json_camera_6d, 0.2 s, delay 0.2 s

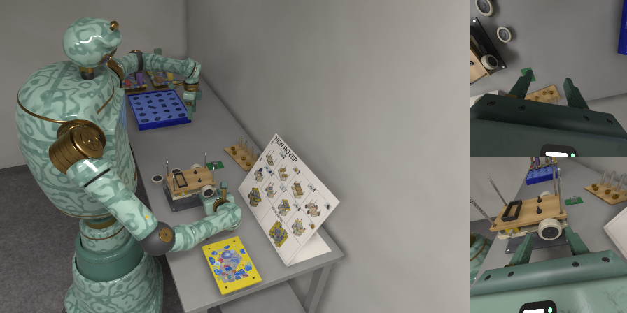R -98 147 1346, -39 -26 88, 92 -22 33, 62. L -196 -196 1563, -5 81 59, 12 -58 81, 62. Base. Camera 1008, 6 -80 -59
{"right": {"position": [-0.098, 0.147, 1.346], "rotation": [-0.111, -0.939, -0.326, 0.916, -0.224, 0.333], "gripper": 0.062}, "left": {"position": [-0.196, -0.196, 1.563], "rotation": [-0.991, -0.114, 0.066, 0.120, -0.580, 0.806], "gripper": 0.062}, "base": [0.000, 0.000, 0.000]}

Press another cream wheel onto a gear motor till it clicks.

{"right": {"position": [-0.095, 0.165, 1.252], "rotation": [-0.532, -0.827, -0.183, 0.768, -0.562, 0.307], "gripper": 0.062}, "left": {"position": [-0.197, -0.196, 1.562], "rotation": [-0.991, -0.114, 0.066, 0.120, -0.581, 0.805], "gripper": 0.062}, "base": [0.000, 0.000, 0.000]}
